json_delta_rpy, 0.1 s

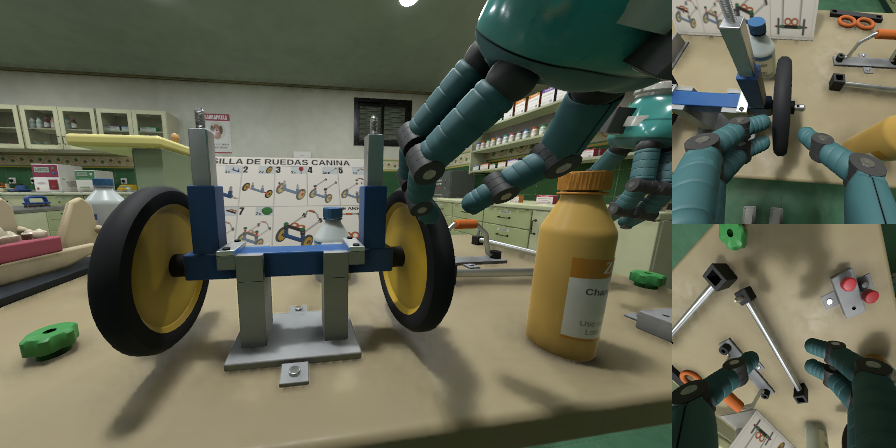R 472 -449 1048, 23 8 -97, -87 46 -17, 45, tips 0 -34 145, 12 28 147, -12 28 147. L 364 -129 1071, 72 3 -70, 1 -100 -3, 26, tips 0 22 145, 12 -21 146, -12 -21 146. Base. Head -8 9. Camera 200 -13 1077, 98 -14 -15, -14 -99 0

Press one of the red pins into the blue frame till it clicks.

{"right": {"position": {"x": -11.3, "y": 0.9, "z": -7.5}, "rotation": {"roll": 1.1, "pitch": 1.9, "yaw": 4.6}, "grip": 0.35, "thumb": {"thumb_x": 0.0, "thumb_y": 1.9, "thumb_z": -0.1}}, "left": {"position": {"x": -4.6, "y": 0.2, "z": 12.4}, "rotation": {"roll": -2.1, "pitch": 2.5, "yaw": -2.0}}}
